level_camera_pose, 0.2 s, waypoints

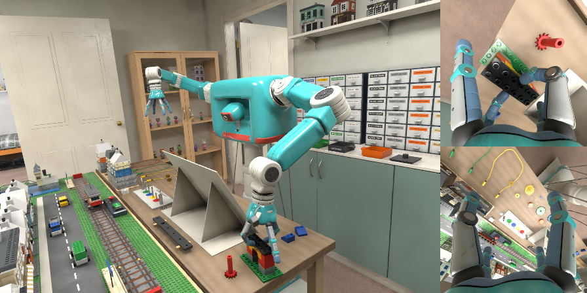R -351 116 1506, 1 100 -1, 57 -1 -82, 126, tips 0 -73 123, 72 0 123, 0 72 123, -72 0 123. L 76 441 683, -12 99 -5, -90 -13 -41, 28, tips 0 21 110, 83 0 119, 0 -20 110, -76 0 121. Base. Camera 1269, -2 22 98, 100 8 0
R412529627501600499557499418126t500500500i500500500m500500500r500500500 L519610421488599495410487459028t500500500i500500500m500500500r500500500 B500500500

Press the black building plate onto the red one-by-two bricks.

R412529626 L519610421488599495410487459035t500504500i499500501m500496500
